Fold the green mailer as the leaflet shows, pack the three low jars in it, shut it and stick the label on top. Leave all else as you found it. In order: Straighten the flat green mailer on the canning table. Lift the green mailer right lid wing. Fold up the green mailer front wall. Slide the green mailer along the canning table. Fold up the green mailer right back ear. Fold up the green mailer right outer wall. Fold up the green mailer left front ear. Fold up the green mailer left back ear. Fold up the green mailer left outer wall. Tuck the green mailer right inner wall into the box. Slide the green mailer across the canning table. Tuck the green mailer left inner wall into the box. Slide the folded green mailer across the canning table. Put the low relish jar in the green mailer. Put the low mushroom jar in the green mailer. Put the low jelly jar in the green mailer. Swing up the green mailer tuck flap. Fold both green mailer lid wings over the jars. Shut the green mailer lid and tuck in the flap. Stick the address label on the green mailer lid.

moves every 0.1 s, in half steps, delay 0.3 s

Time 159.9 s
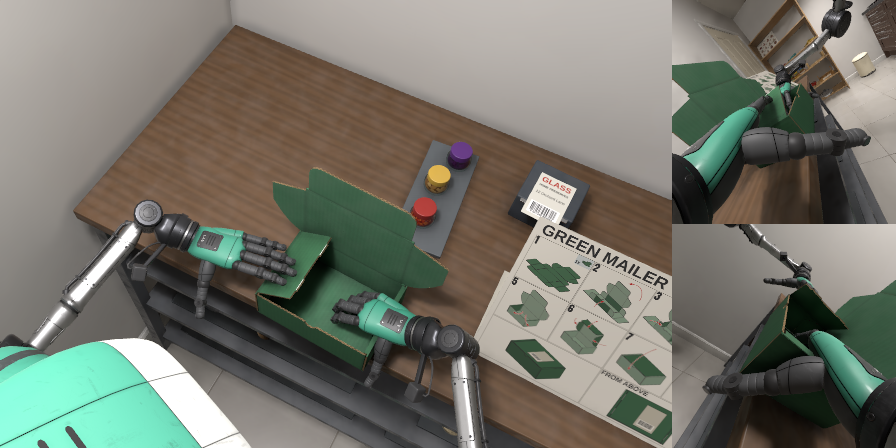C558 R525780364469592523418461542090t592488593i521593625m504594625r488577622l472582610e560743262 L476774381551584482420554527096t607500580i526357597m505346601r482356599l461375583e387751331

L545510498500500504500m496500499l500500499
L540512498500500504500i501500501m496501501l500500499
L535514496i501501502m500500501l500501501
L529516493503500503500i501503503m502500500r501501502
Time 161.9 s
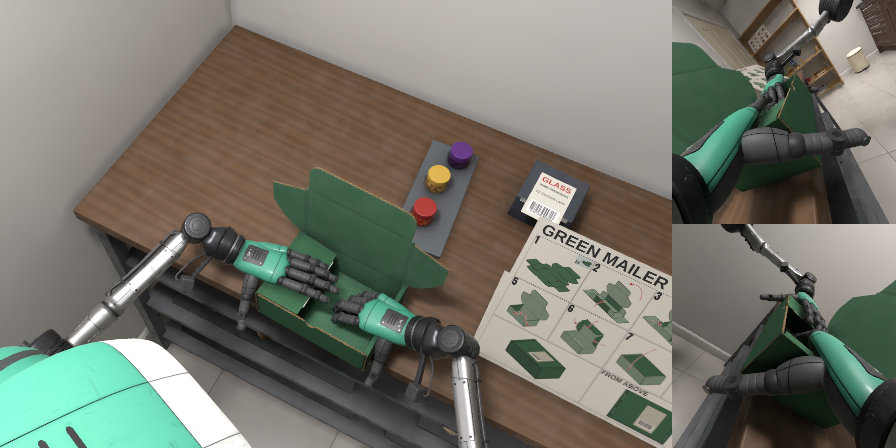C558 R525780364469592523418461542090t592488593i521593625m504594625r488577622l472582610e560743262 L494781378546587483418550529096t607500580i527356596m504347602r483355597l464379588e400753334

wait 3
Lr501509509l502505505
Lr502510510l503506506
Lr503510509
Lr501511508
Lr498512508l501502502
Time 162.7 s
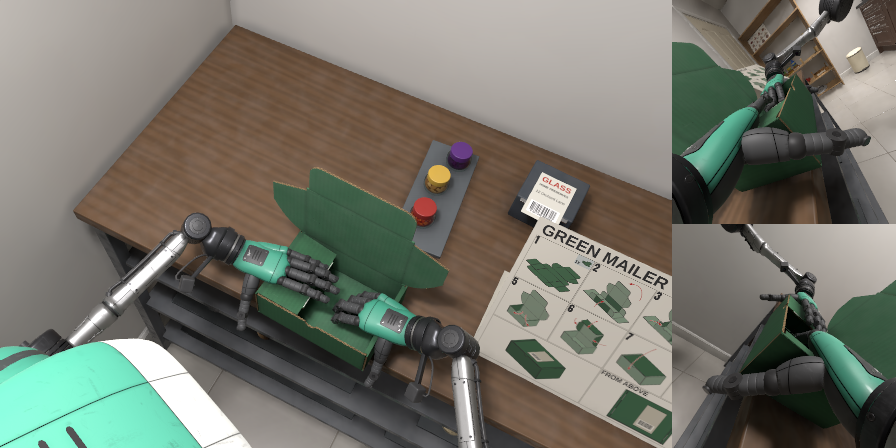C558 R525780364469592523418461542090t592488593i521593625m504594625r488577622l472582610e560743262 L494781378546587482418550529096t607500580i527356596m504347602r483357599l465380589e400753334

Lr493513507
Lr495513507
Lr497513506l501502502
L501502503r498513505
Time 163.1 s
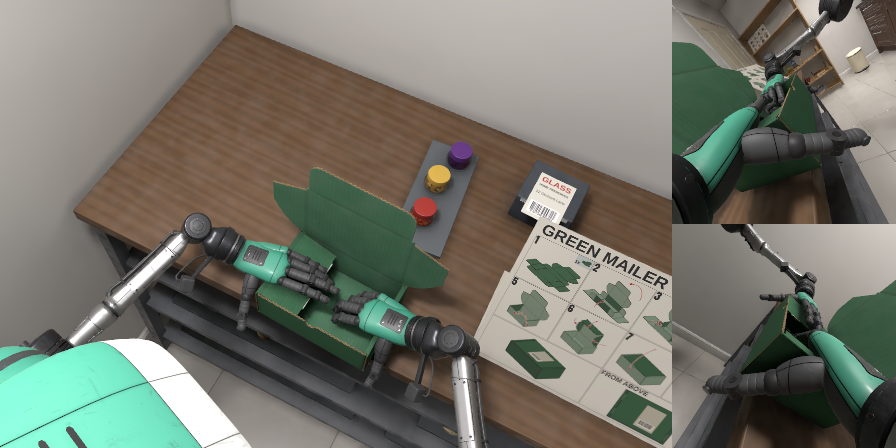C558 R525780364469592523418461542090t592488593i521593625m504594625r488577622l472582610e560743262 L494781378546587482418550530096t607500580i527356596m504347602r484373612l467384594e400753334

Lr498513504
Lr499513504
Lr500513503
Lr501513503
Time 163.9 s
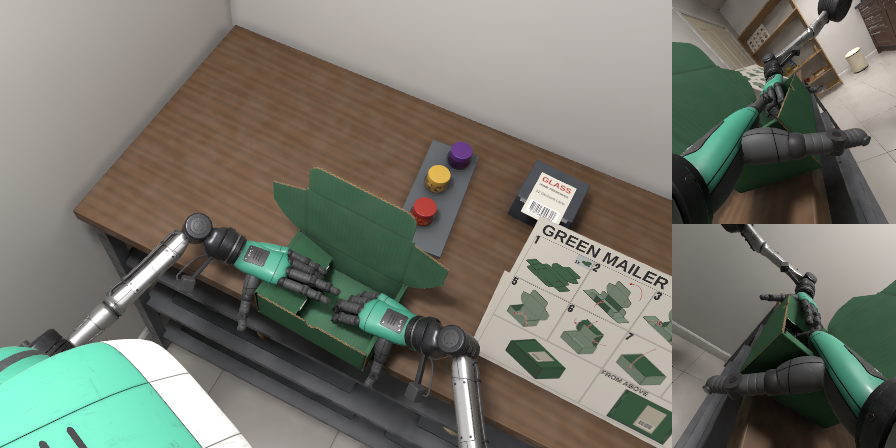C558 R525780364469592523418461542090t592488593i521593625m504594625r488577622l472582610e560743262 L494781378546587482418549530096t607500580i527356596m504347602r480398622l467387596e400753334

Lr499514501l500510505
Lr499514500l500510505
Lr500513500l501510504
Lr500513499l501510504
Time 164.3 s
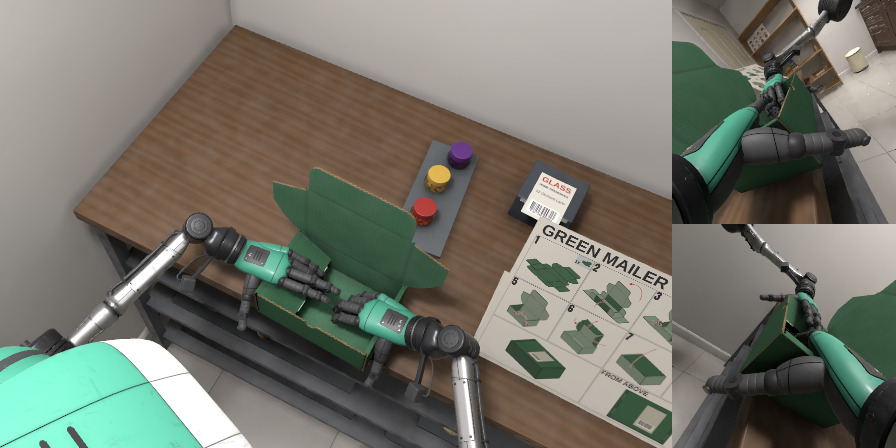C558 R525780364469592523418461542090t592488593i521593625m504594625r488577622l472582610e560743262 L494781377546587482418549530096t607500580i527356596m504347602r484408624l468399604e400753334

Lr501513499l502511503
Lr502513499l503511503
Lr502513498l503511502
Lr503513498l503511502
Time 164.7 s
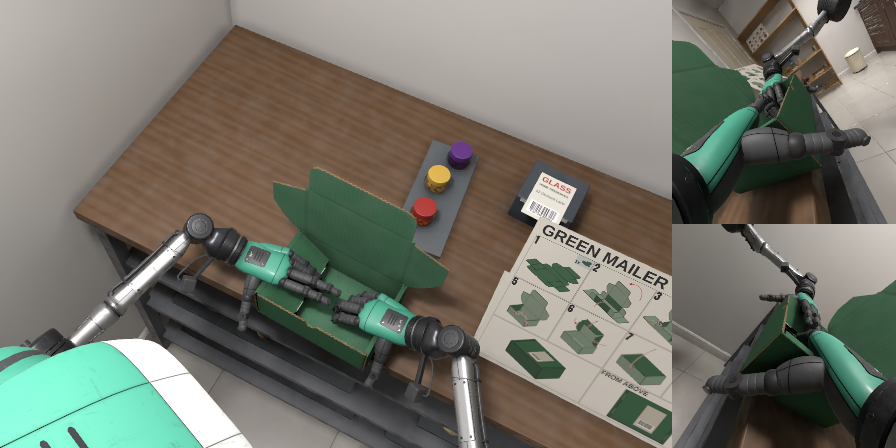C558 R525780364469592523418461542090t592488593i521593625m504594625r488577622l472582610e560743262 L494782377545587482418549530096t607500580i527356596m504347602r483417624l469411609e400753335

Lr503512497l504510501
Lr503512497l504510501
Lr502512497l504509500
Lr501512496l504507500
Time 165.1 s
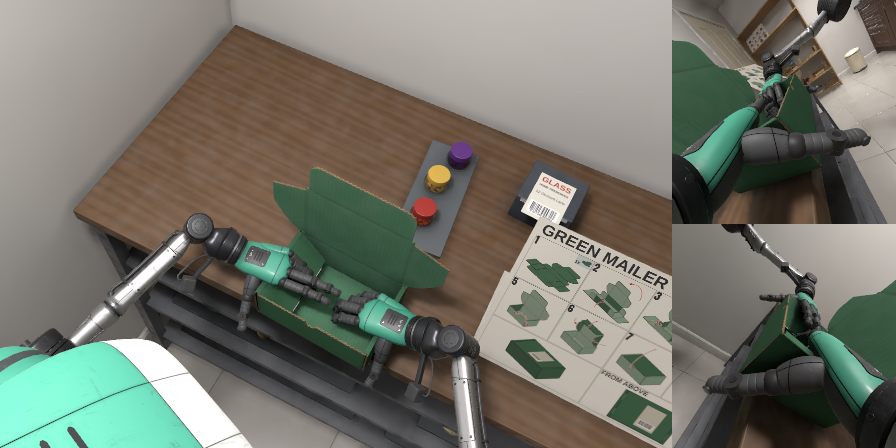C558 R525780364469592523418461542090t592488593i521593625m504594625r488577622l472582610e560743262 L494782377545587482418549530096t607500580i527356596m504347602r485427624l473423612e400753335

Lr500512496l503504500
Lr500512495l504502500
Lr501512495
Lr502511495
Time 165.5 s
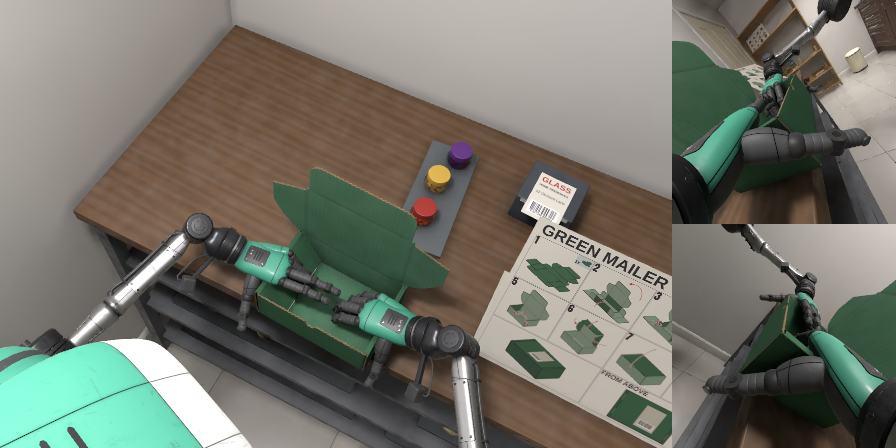C558 R525780364469592523418461542090t592488593i521593625m504594625r488577622l472582610e560743262 L494781378546587482418549530096t607500580i527356596m504347602r487438621l474434612e400753334

Lr502511494
Lr502511494
Lr502510493
Lr502510493
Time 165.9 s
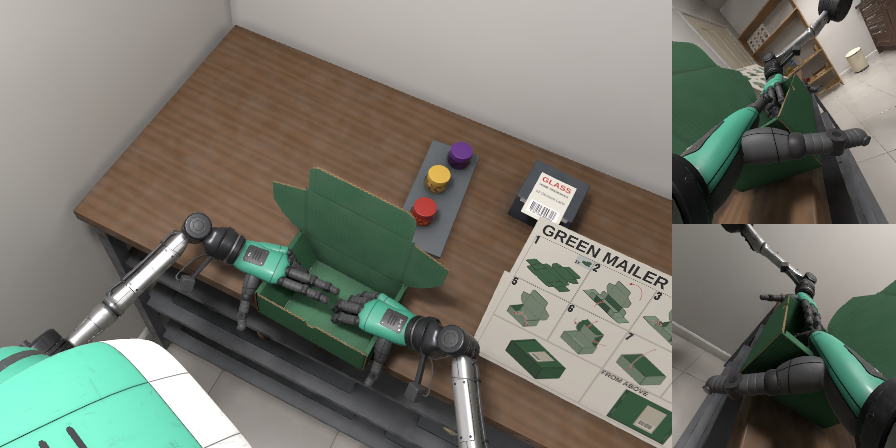C558 R525780364469592523418461542090t592488593i521593625m504594625r488577622l472582610e560743262 L494781378546587482418549530096t607500580i527356596m504347602r487446618l474438612e400753334

Lr501510493l503494500
Lr501509492l504497500
Lr502509493l505507499
Lr501508493
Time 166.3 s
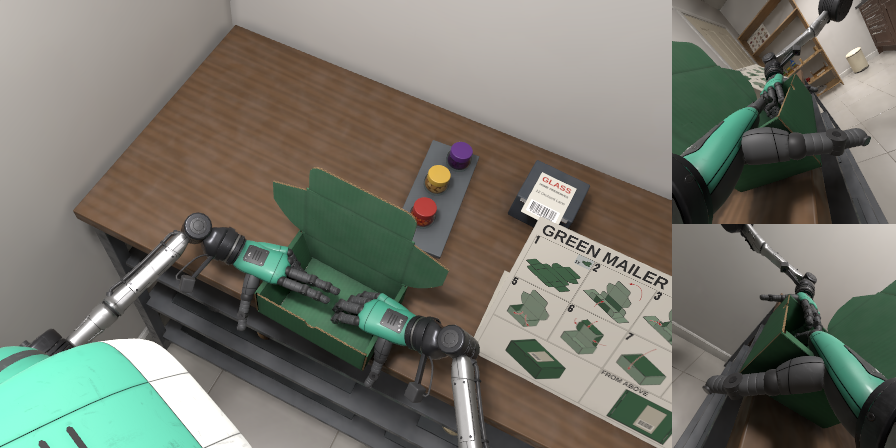C558 R525780364469592523418461542090t592488593i521593625m504594625r488577622l472582610e560743262 L494781378546587482418549530096t607500580i527356596m504347602r489455613l474438612e400753334

Ll506510498
Ll505503499
hold
hold
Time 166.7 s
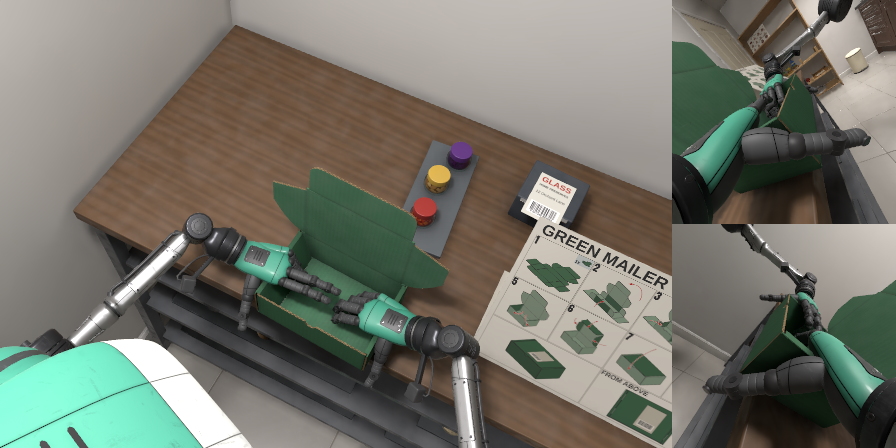C558 R525780364469592523418461542090t592488593i521593625m504594625r488577622l472582610e560743262 L494781377546587482418549530096t607500580i527356596m504347602r489458611l474445611e400753334

Ll505501499
Ll506502499
Ll506503499
hold
Ll505500499
Lr501509492l504494501
Ll505496500
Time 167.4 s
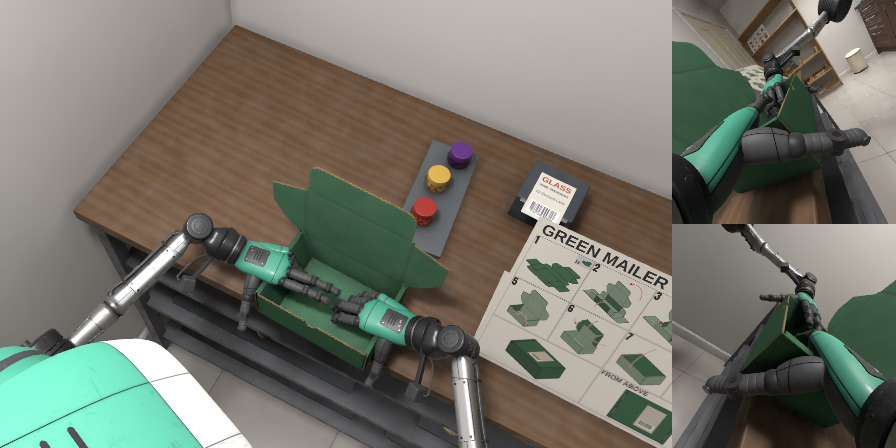C558 R525780364469592523418461542090t592488593i521593625m504594625r488577622l472582610e560743262 L494781377546587482418549530096t607500580i527356596m504347602r489458611l474449611e400753334

Ll506504498
Ll506506498
Ll506505498
Ll506503498
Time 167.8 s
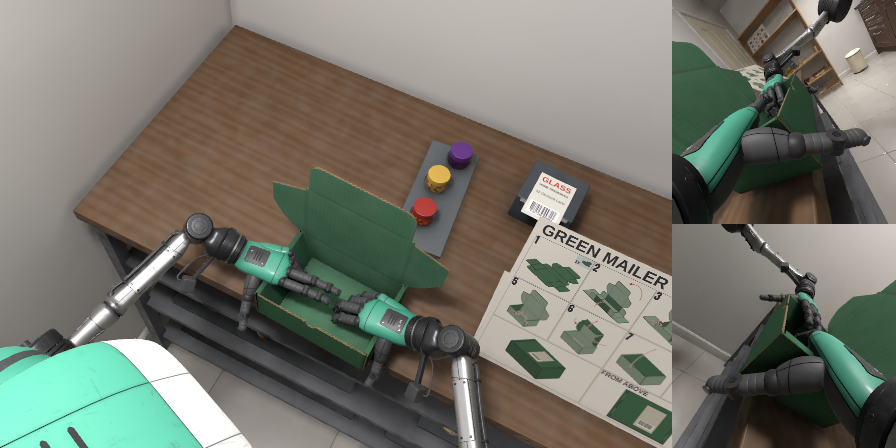C558 R525780364469592523418461542090t592488593i521593625m504594625r488577622l472582610e560743262 L494781377546587482418549530096t607500580i527356596m504347602r489458610l474446611e400753334

Ll506501499
Ll506502499
hold
Ll506499500
Ll505496500
hold
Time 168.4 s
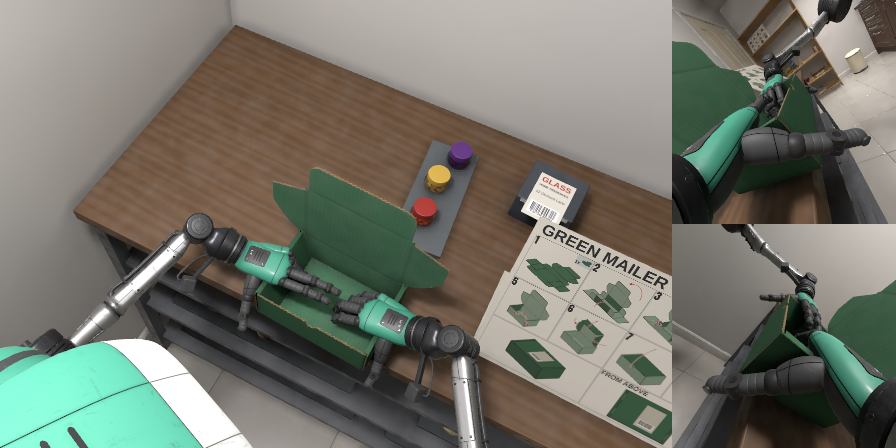C558 R525780364469592523418461542090t592488593i521593625m504594625r488577622l472582610e560743262 L494781377546587482418549530096t607500580i527356596m504347602r489458610l475450610e400753334

Ll506501499
Ll504494500
Lr501509492l505498500
Ll506503499
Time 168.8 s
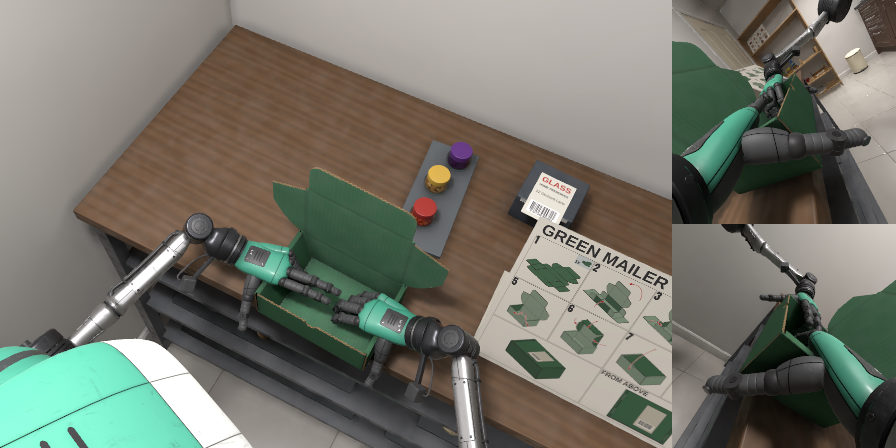C558 R525780364469592523418461542090t592488593i521593625m504594625r488577622l472582610e560743262 L494781377546587482418549530096t607500580i527356596m504347602r489458610l474447611e400753334

Ll506507498
Ll506504499
Ll505500500
Ll505497500
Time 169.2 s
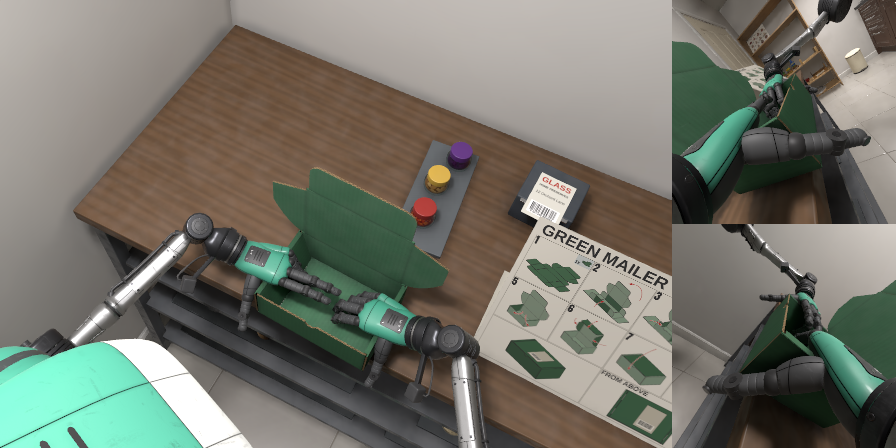C558 R525780364469592523418461542090t592488593i521593625m504594625r488577622l472582610e560743262 L494781377546587482418549530096t607500580i527356596m504347602r489458610l474445611e400753334

Ll505497500
Ll505500499
Ll505501499
Ll506502499
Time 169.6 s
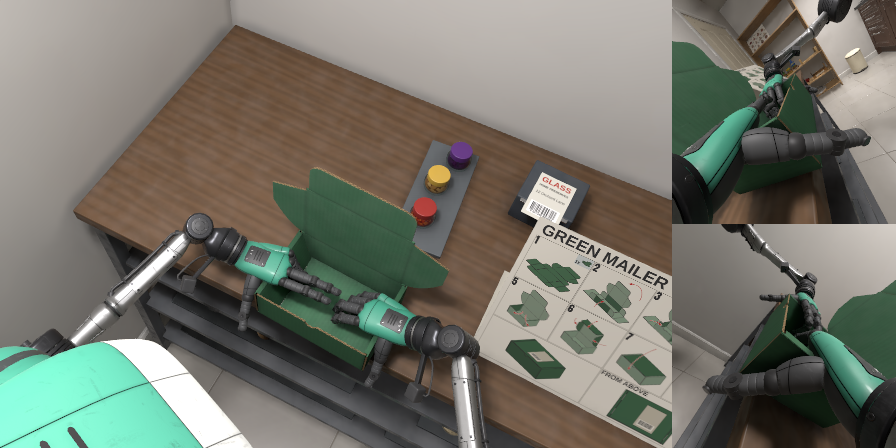C558 R525780364469592523418461542090t592488593i521593625m504594625r488577622l472582610e560743262 L494781377546587482418549530096t607500580i527356596m504347602r489458610l474447611e400753334

Ll506503498
Ll506503499
L496500505501498503500
L492502508504498511500l506502499
L490504509507498518500l506501499
L487504510508498521500l506499500
L484504511507498518500t500499500l505498500
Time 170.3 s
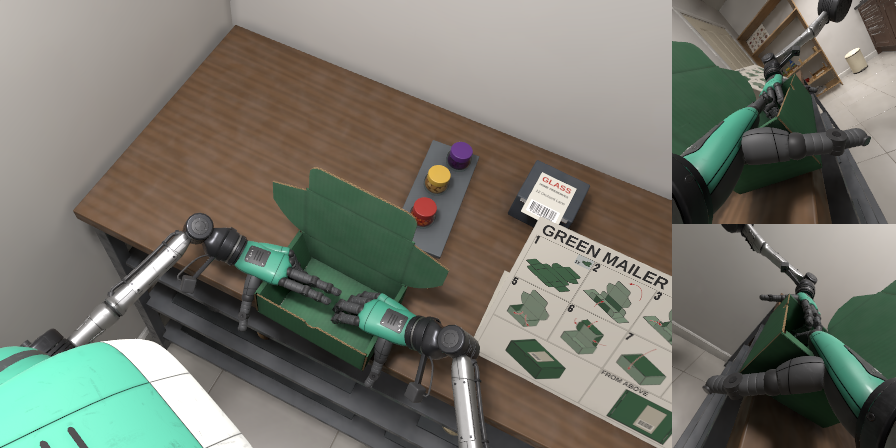C558 R525780364469592523418461542090t592488593i521593625m504594625r488577622l472582610e560743262 L494781377545588482418548530096t607500580i527356596m504347602r489458610l474449610e400752335

L487504510503498512500t500496501
Lt500495501l506501499
Ll505501499
Lt500496501
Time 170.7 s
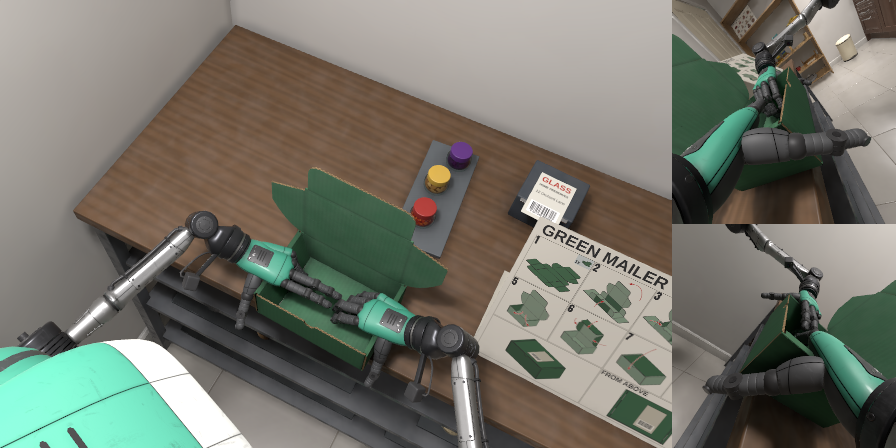C558 R525780364469592523418462542090t591488593i521593625m504594625r488577622l472582610e560743262 L493782378534593487413537533096t607500580i527356596m504347602r489456611l474448611e399751337

Lt499497503r501509492l504494501
Lt498497504l505496500
Lt498497504l506503499
L497504507t498497503
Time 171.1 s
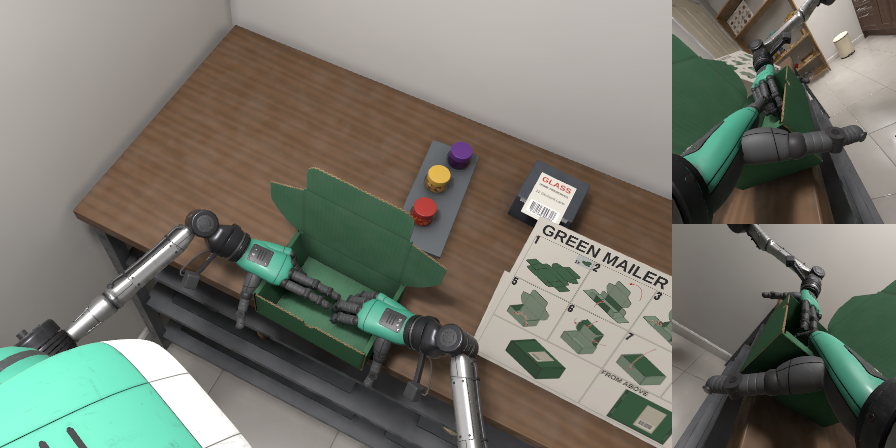C558 R524780364469592523418462542090t591488593i521593625m504593625r488577622l472582610e560743262 L492782378533594487412535533096t607495581i527356596m504347602r489456611l474448611e399750338

Lt498498503
Lt498500502l505501499
Lt499500502
Ll506501499
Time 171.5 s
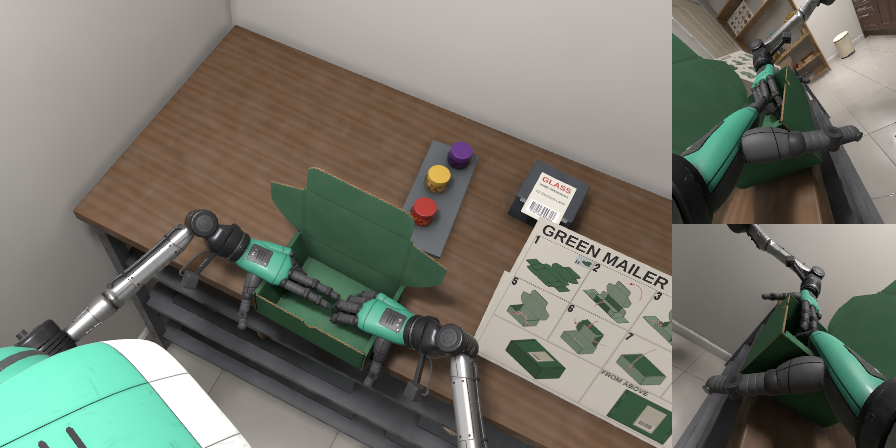C558 R524780364469592523418462542090t591488593i521593625m504593625r488577622l472582610e560743262 L492782378533594487412535533096t604492585i527356596m504347602r489455611l474449611e399750338

hold
Lt504506493l498503499
Lt506511486l498501500
Lt507513482l498502499
Lt505510485l499503499
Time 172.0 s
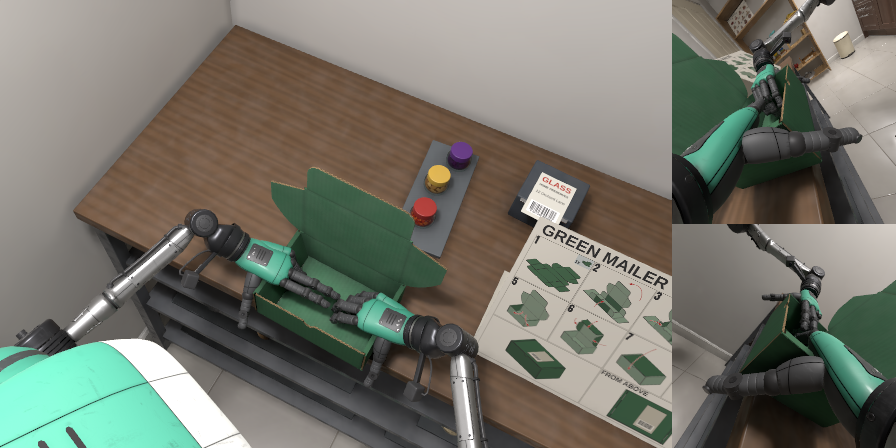C558 R524780364469592523418462542090t591488593i521593625m504593625r488577622l472582610e560743262 L492782378533594487413535533096t604494586i527356596m504347602r489455611l474449610e399750338

L498502504500498500500t502500496l499502499
L502502501498502495500t497497508l499505498
L505500498496504489500t495497511l500505498
L506498496493506486500
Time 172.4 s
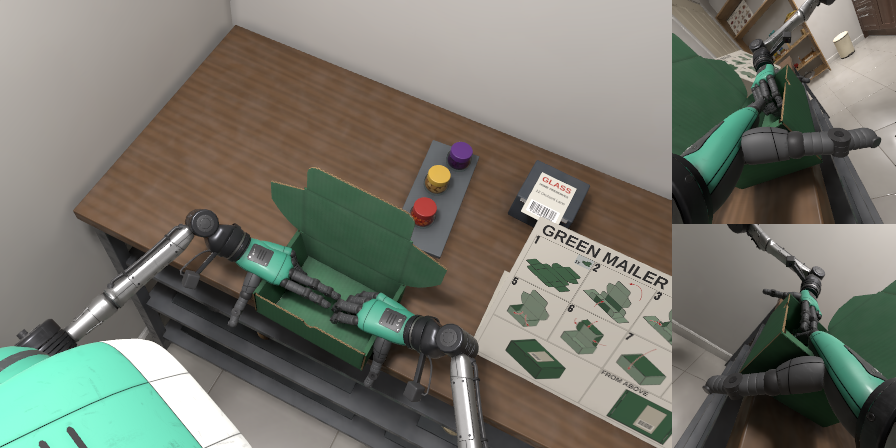C558 R524780364469592523418462542090t591488593i521593625m504593625r488577622l472582610e560743262 L492782378532594487412535533096t611507569i527356596m504347602r489455610l472452610e399750338

L510498493492508483500l500503498
L510498491494508484500r501505495
L511500494495508487500r501504496l501503498
L509500495495506491500r501504495l501506496
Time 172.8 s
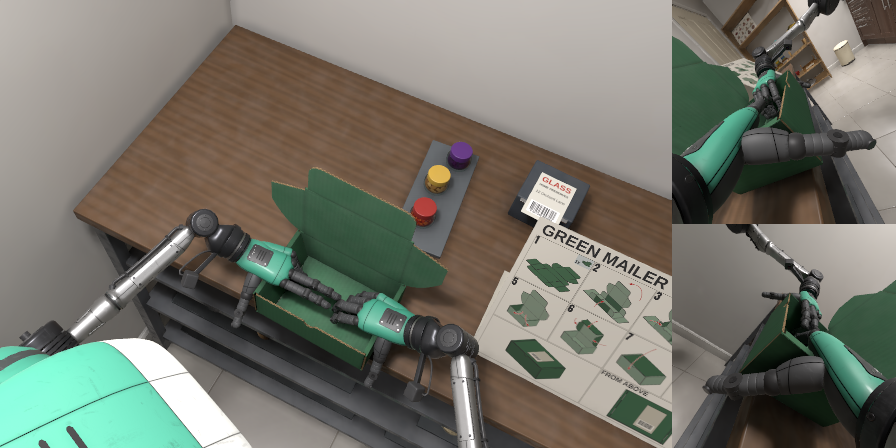C558 R525780364469592523418462542090t591488593i521593625m504593625r488577622l472582610e560743262 L493782377538591483416542535096t607504577i527356596m504347602r490460607l472457608e400751337

Lt501500499r501505495l500507496
Lt501499498r501504495l499507495
Lt502499498r501504496l499508495
Lt502500496r500503495l493500499
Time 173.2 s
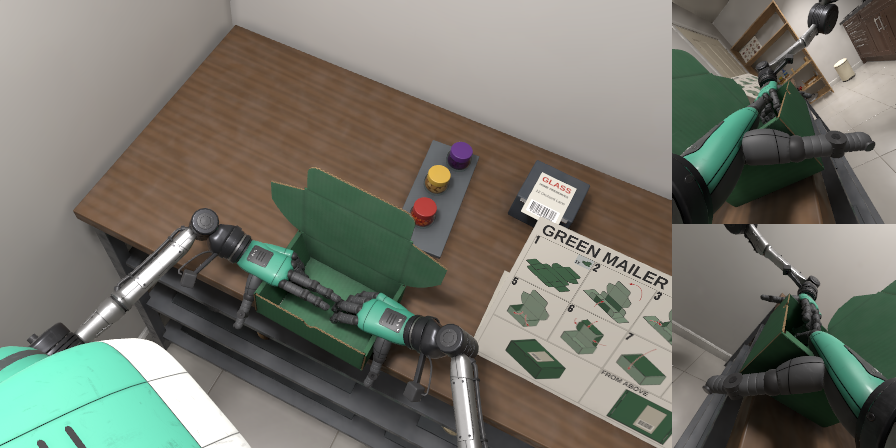C558 R524780364469592523418462542090t591488593i521593625m504593625r488577622l472582610e560743262 L495781376546586477423551538096t607505578i527356596m504347602r491465603l475457606e403752337

Lt502500496r500506491l499508494
Lt501499498l499508494
Lt500499501r501506492l498508494
Lt499499503l496506495
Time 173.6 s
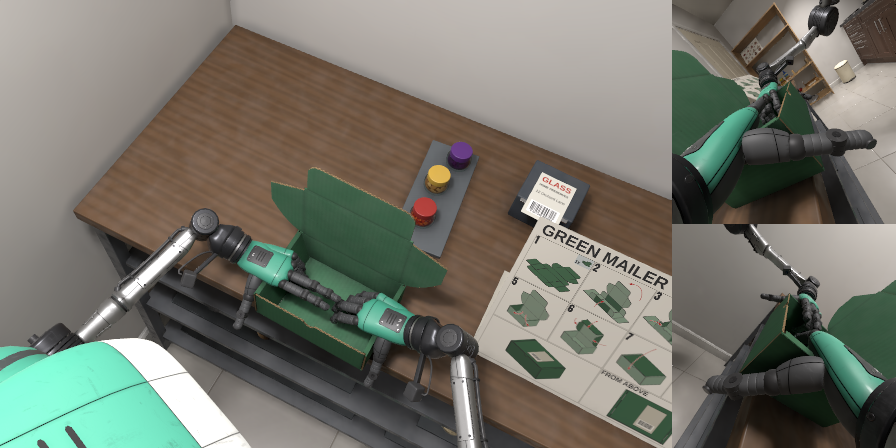C558 R524780364469592523418462542090t591488593i521593625m504593625r488577622l472582610e560743262 L495781375546585477423552538096t608504575i527356596m504347602r491467600l477458603e403752337

Lt499500502l496505495
Ll496506494
Ll495506494
hold
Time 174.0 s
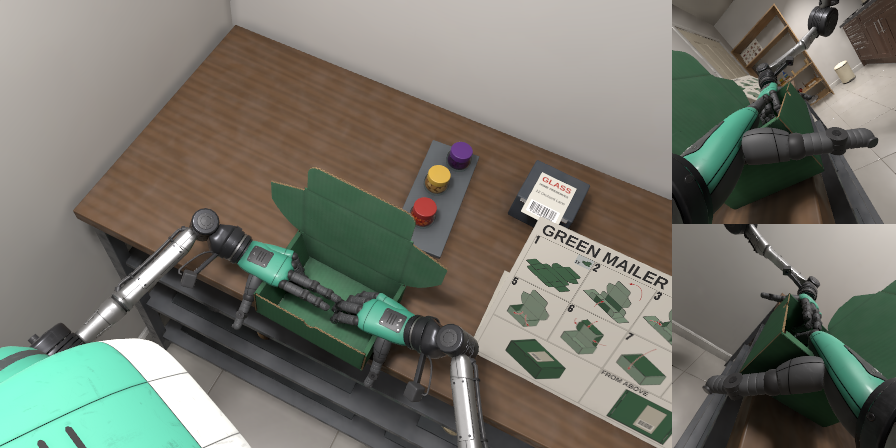C558 R525780364469592523418462542090t591488593i521593625m504593625r488577622l472582610e560743262 L495781375547585476424552538096t609504575i527356596m504347602r491468599l479467595e403752337

hold
hold
hold
hold
